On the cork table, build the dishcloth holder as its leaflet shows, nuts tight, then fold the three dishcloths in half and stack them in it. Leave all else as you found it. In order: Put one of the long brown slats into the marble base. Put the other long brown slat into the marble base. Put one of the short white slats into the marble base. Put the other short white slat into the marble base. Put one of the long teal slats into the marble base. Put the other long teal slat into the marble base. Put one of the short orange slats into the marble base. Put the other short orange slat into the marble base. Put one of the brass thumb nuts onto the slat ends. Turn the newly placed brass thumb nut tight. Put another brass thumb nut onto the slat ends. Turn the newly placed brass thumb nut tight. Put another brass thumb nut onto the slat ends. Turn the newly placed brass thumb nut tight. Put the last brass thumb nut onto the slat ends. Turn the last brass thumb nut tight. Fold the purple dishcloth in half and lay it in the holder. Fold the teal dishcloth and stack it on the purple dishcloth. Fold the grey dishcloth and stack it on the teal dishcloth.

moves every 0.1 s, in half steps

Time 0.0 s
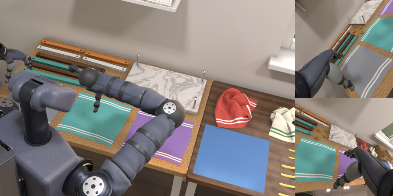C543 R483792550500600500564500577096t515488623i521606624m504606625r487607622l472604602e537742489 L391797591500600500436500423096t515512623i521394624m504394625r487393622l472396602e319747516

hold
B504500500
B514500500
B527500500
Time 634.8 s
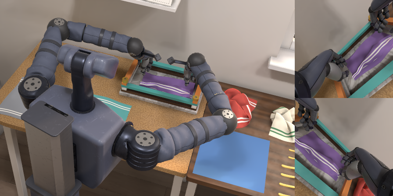C543 R569815614500600499511501599016t515532623i521562625m504562625r487563622l473565609e589773513 L523815629500600500454500411017t516469625i521438626m504437626r488438622l472436609e431756613

R501514518t501509498i500493498m500497499l500499500 L506514518501502498500t500499499i500501499m500501499
R502514517500498500500t499494502i500502501m500500501 L508514516501502498500t500492498i500504499m500503499
R502514517500498500500t499497501i500501500m500501500 L506516515500504500500t501490497i500505498m500504499
R502516517i500503501 L506516515t501488496i500507498
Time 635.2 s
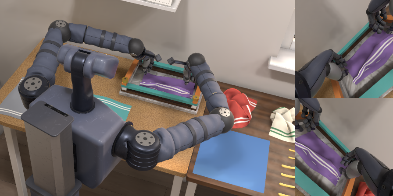C543 R570818618500600500509500600013t515533624i521560625m504561625r487562622l473564609e587774516 L525819632500600500452500412005t516462622i521443624m504440624r488438622l472436609e432758613

R502516517500498500500 L508514516500502500500t499506502i500496501m500499501
R502516517500496500500 L507516513
R503518512 L504520508
R502520507 L502520507e503504500
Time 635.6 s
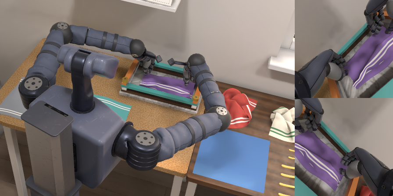C543 R570822622500600499507501600014t515532624i521561625m504562625r487562622l473564609e585776519 L526823635500600500451500413012t515466624i521440625m504439625r488438622l472436609e434761613

R501522506 L501520506
R500522503 L500520503
R500520497 L498520496
R497516490 L497516488
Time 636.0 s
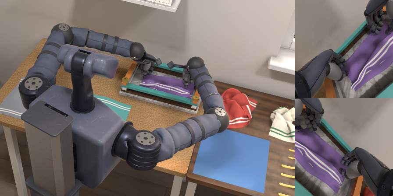C543 R570827622500600500507500600014t515532624i521561625m504562625r487562622l473564609e584778519 L526827636500600500451500413013t515467624i521439625m504439625r488438622l472436609e434762614

R495512483 L494510482
R493508479 L493504479
R493504477 L493502477
R493502477 L493502477
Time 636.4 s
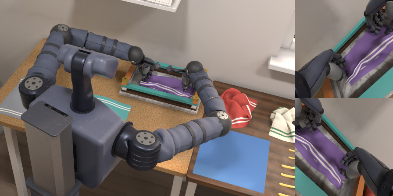C543 R569829618500600500507500600014t515532624i521561625m504562625r487562622l473564609e587779516 L525829631500600500451500413013t515467624i521439625m504439625r488438622l472436609e433763614

R493500477 L493500477
R493500477 L492498478
R492500478 L493498479
R493498477 L495500478e497494500
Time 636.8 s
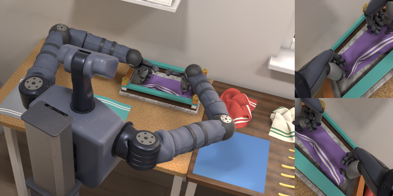C543 R568829613500600500507500600014t515532624i521561625m504562625r487562622l473564609e589780512 L524829626500600500451500413013t515467624i521439625m504439625r488438622l472436609e432763614

R493498477 L493500477e497494500
R493498479 L493496479e494494501
R494492485 L494490485e496490499
R496484489 L496484489
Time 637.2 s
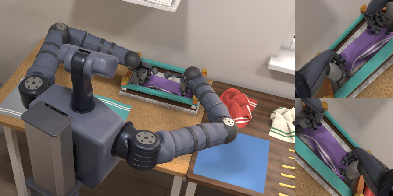C543 R566828609500600500507500600014t515532624i521561625m504562625r487562622l473564609e591779508 L522828622500600500451500413013t515467624i521439625m504439625r488438622l472436609e432761614

R499478492 L498480493
R498474496 L499476494
R498476499 L500476497
R500476500 L500476500
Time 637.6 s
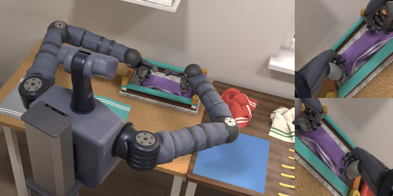C543 R566823608500600500507500600014t515532624i521561625m504562625r487562622l473564609e592777508 L522823621500600500451500413013t515467624i521439625m504439625r488438622l472436609e431759614

R500476500 L499476502
R500476500 L500476500
R498476499 L500476500
R498476499 L500478500
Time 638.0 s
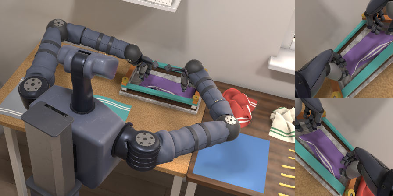C543 R566818608500600500507500600014t515532624i521561625m504562625r487562622l473564609e592775508 L522818621500600500451500413013t515467624i521439625m504439625r488438622l472436609e430757613

R500478500 L500480500
R500482500 L500482500
R500486500 L500486500
R500492500 L500492500
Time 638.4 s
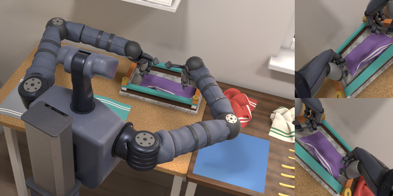C543 R566814608500600500507500600014t515532624i521561625m504562625r487562622l473564609e592773508 L522814621500600500451500413013t515467624i521439625m504439625r488438622l472436609e430755613

R500496500 L500496500
hold
hold
R500502503t500498500i500502500m500502500r500502500l500502500 L502500504t500502500i500498500m500498500r500499500l500498500
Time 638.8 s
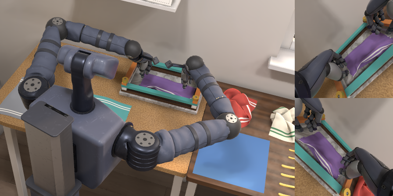C543 R566814608500600500507500600014t515532624i521561625m504562625r487562622l473564609e592773508 L522813621500600500451500413013t515467624i521439625m504439625r488438622l472436609e430755613

R501502508t500490500i500511500m500510500r500510500l500510500 L504502508t500510500i500490500m500490500r500490500l500490500
R504506514t500484500i500516500m500515500r500514500l499516500 L504506514t500516500i500484500m500485500r500486500l499484500
R506506518m500513500l500513500 L506506518m500486500r500486500l500487500e503496500
R508508519r500508500 L507508521m500492500
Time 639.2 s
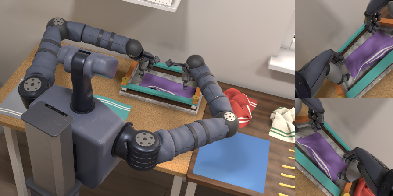C543 R567815611500600500507500600044t515518624i521576625m504576625r487575622l472579609e591773510 L523814625500600500451500413043t514482624i521424625m504424625r488424622l472421609e431755613

R507508521 L509506525l501498500
R507508523 L507510526
R507508523 L507508526
R507508523 L509508527
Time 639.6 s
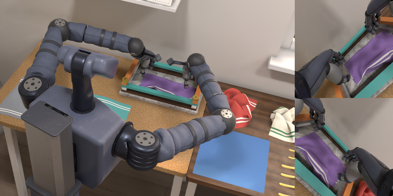C543 R569817616500600499507501600046t515516624i521577625m504577625r487578622l473579609e588774514 L525816630500600500451500413046t514483624i521423625m504423625r488422622l473420609e432756613

R508508522 L509506527
R508508522 L509508525
R507510521 L509508525
R504514514 L507512521
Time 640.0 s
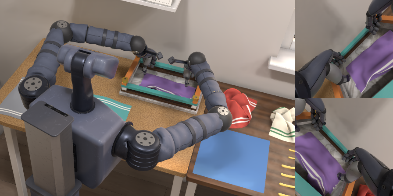C543 R570819621500600500507500600047t515516624i521577625m504577625r487578622l473579609e586775518 L527818636500600500451500413046t514484624i521423625m504423625r488422622l473420609e434758613

R504520508 L505516517
R502524504 L504522508
R500524500 L500526503
R500524500 L498528499
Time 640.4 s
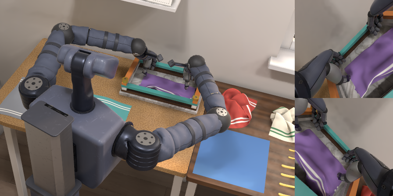C543 R571824621500600500507500600047t515516624i521577625m504577625r487578622l473579609e585777519 L527823638500600500451500413046t514484624i521423625m504423625r488422622l473420609e435761613

R500526500 L498528499e500506500
R498524499 L500526500
R498520499 L500520500
R500514500 L500516500
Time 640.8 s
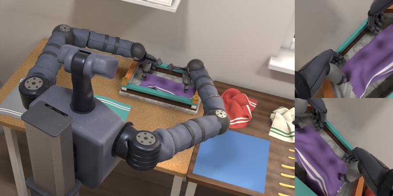C543 R570829621500600500507500600047t515516624i521577625m504577625r487578622l473579609e585779519 L527829638500600500451500413046t514484624i521423625m504423625r488422622l473420609e435763613

R500510500 L500510500
L500506500
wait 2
R500500500
Rt500505500i500496500m500496500r500496500l500497500 Lt501495500i500504500m500504500r500505500l500503500
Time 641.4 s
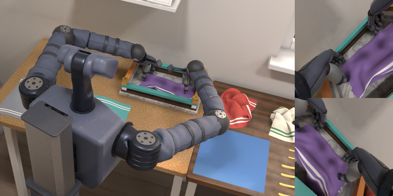C543 R570830621500600500507500600047t515516624i521577625m504577625r487578622l473579609e585780519 L527830638500600500451500413046t514484624i521423625m504423625r488422622l473420609e436764613

R500500503t500506500i500495500m500495500r500495500l500496500 L502498501t501494500i500505500m500505500
R499500504i500495500r500495500l500496500 L502498504m500505500r500505500l500504500
R501498506t500504500i500495500m500495500r500495500l500496500 L503500505t500496500i500505500m500505500r500506500l500504500
R501498506t500504500i500495500m500495500r500495500l500496500 L503500505t500497500i500505500m500505500r500506500l500504500
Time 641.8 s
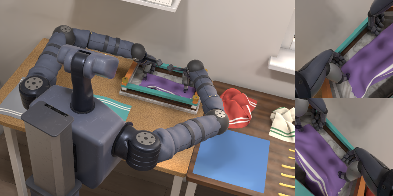C543 R571830622500600500507500600035t515522624i521572625m504572625r487572622l473575609e584780519 L528830639500600500451500413034t515478624i521428625m504428625r488428622l472425609e436764613

R501500506i500495500r500495500l500496500 L503500505t500497500m500505500r500506500l500504500
R501500506t500504500i500495500m500495500r500495500l500495500 L503500505t500496500i500505500m500505500r500506500l500504500
R501500506t500504500i500495500m500495500r500495500l500495500 L502500504t500496500i500505500m500505500r500506500l500504500
R501500506t500504500i500495500r500495500l500495500 L502500504t500496500m500505500r500506500l500505500
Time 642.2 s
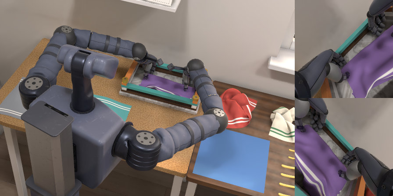C543 R571830624500600500507500600025t515526624i521565625m504566625r487566622l473569609e583780521 L528830640500600500451500413024t515474624i521434625m504435625r488436622l472430609e437765613

R499500507t500504500i500495500m500495500r500495500l500495500 L503500505t500496500i500505500m500505500r500506500l500505500
R499500507t500504500i500495500m500495500r500495500l500495500 L503500505t500496500i500505500m500505500r500506500l500506500
R501498506t500504500i500495500m500495500r500495500l500495500 L502500507t500496500i500505500m500505500r500506500l500506500
R501498506t500504500i500495500m500495500r500495500l500495500 Lt500496500i500505500m500505500r500506500l500506500
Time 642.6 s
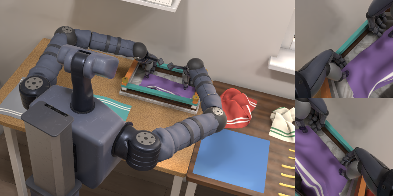C543 R571830625500600500507500600014t515531624i521560626m504560625r487560622l473563609e583780522 L529830641500600500451500413014t516469624i521440625m504441625r488443622l472436610e437765613

R501500506t500504500i500495500m500495500r500495500l500495500 L502500504t499496500i500505500m500505500r500506500l500506500
R501500506t500504500i500494500m500495500r500495500l500495500 L503500505t499495500i500505500m500505500r500506499l500506500
Rt500505500i500494500m500495500r500494500l500495500 Lt500495500i500505500m500506500r500506499l500506500
Rt500505500i500494499m500495500r500494500l500495500 Lt500495500i500506500m500506500l501506500
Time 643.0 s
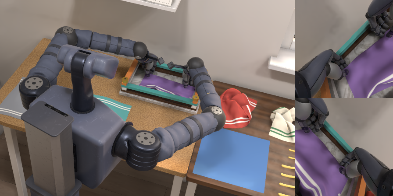C543 R571830626500600500507500600004t515535624i521553626m504554625r487554622l473557609e582780523 L530830642500600500451500413003t515464624i521446626m504447626r487450621l472444610e438765613

Rt500505500i500493499m500495500r500494500l500495500 Lt500495500i500506500m500506500r500503500l501506500
Rt500505500m500495500r500495500l500495500 Lt500495500i500506499m500505500l501506500
Rt500506500m500495500l500495500 Lt500493499i500505498
Rt500504499i499498500m500498499 Lt500492498m500503499
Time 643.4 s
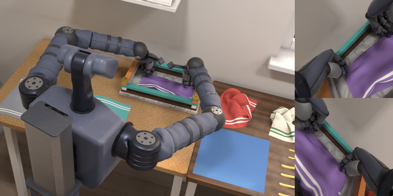C543 R571830626500600500507500600000t515537626i522551626m504551627r487547622l473551610e582780523 L530830642500600500451500413000t515463626i521449626m504451627r487453621l473451610e438765613

Rt501515495i499492497m501494497 L500500500t502481493i499511496m501506496
Rt502526489i498485494m501491495 Lt503472488i498516494m501509495
Rt503533485i498482492m501490495 Lt503469485i497518492m501510494
Lt503469486i496518492
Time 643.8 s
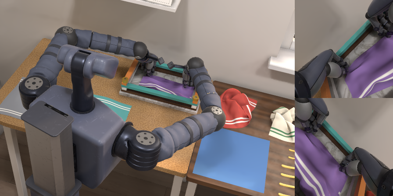C543 R571830626500600500507500600000t515537625i521549625m504550626r487547622l473549609e582780523 L530830642500600500451500413000t516460625i525450626m503453626r487453621l473452610e438765613

Rt503533485
hold
Lt504471486
hold
hold
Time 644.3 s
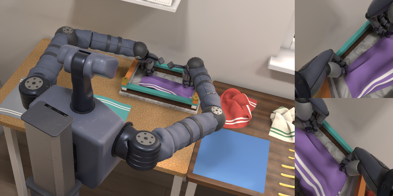C543 R571830626500600500507500600000t516538625i521549625m504550626r487547622l473549609e582780523 L530830642500600500451500413000t515458624i522448626m502454625r487453621l473452610e438765613

R500496500 L498496499
R500492500 L498490499
R500486497 L497484498
R499480494m501490495 L497480495
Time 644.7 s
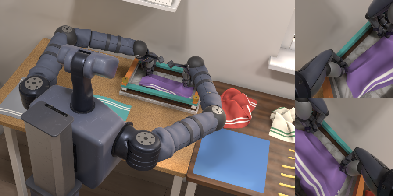C543 R571828626500600500507500600000t516539625i521550625m504547625r487547622l473549609e582779523 L529827641500600500451500413000t515458624i522448626m502454625r487453621l473452610e438764613

R499474494 L496476492
R499472492 L495472491
R497474488 L493472487
R496474486 L492474484
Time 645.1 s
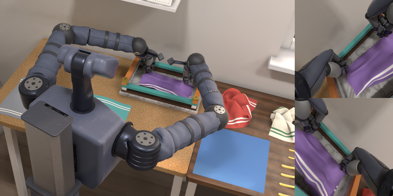C543 R570822624500600500507500600000t515542625i522550626m505543623r487547622l473549609e584777521 L528822639500600500451500413000t515458624i522448626m502454625r487453621l473452610e436761613

R496474486 L492476484e490480500
R497474485 L492476484e488476498
R497476485 L492476484
R495476483 L492476484
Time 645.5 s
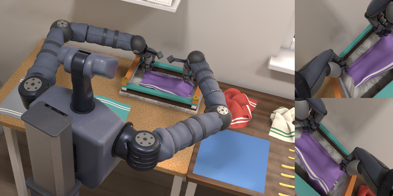C543 R569817621500600500507500600000t515542625i522550626m505543623r487547622l473549609e586774519 L527816635500600500451500413000t515458624i522448626m502454625r487453621l473452610e434757613

R494474485 L492476484
R495474483 L491476483
R495476483500500500500 L491476483
R495478483 L491476483
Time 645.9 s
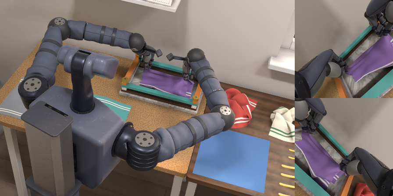C543 R568811617500600500507500600000t515542624i522550626m505543623r487547622l473549609e587772516 L525811631500600500451500413000t515458624i522448626m502454625r487453621l473452610e432755613

R495478483 L491478483
R497478482 L491476483
R497476482 L491476483
R497476482 L491478483
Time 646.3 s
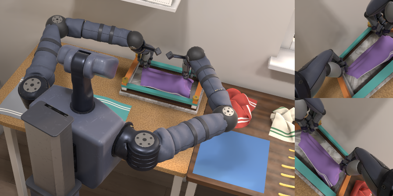C543 R566806613500600500507500600000t515542624i522550626m505543623r487547622l473549609e589769513 L524806627500600500451500413000t515458624i522448626m502454625r487453621l473452610e430752613

R497478482 L492478481
R495478483 L491476483
R495476483 L491478483
R497478482 L491478483
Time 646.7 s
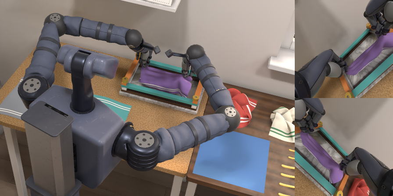C543 R565801610500600500507500600000t515542624i522550626m505543623r487547622l473549609e590767511 L522801623500600500451500413000t515458624i522448626m502454625r487453621l473452610e429749612

R497480482 L491480483
R497482485 L493482487e492482497
R499486489 L495486491
R501492493 L495492493
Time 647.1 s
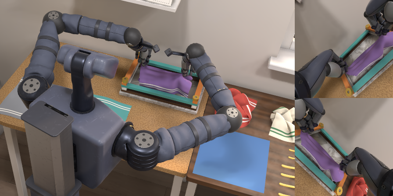C543 R564798607500600500507500600000t515542624i522550626m505543623r487547622l473549609e591765509 L521798620500600500451500413000t515458624i522448626m502454625r487453621l473452610e428746611

L495496496
hold
R503500500 L499500502
hold
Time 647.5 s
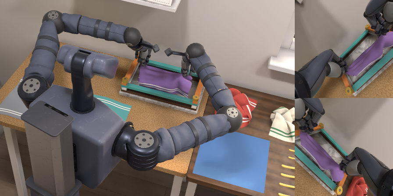C543 R564797607500600500507500600000t515542624i522550626m505543623r487547622l473549609e591765509 L521797620500600500451500413000t515458624i522448626m502454625r487453621l473452610e428746611

hold
R503500500
hold
hold
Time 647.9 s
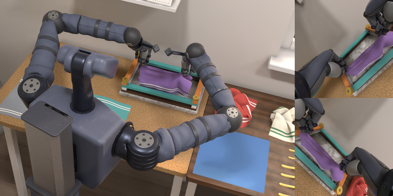C543 R564797607500600500507500600000t515542624i522550626m505543623r487547622l473549609e591765509 L521797620500600500451500413000t515458624i522448626m502454625r487453621l473452610e428746611

hold
hold
hold
hold
hold
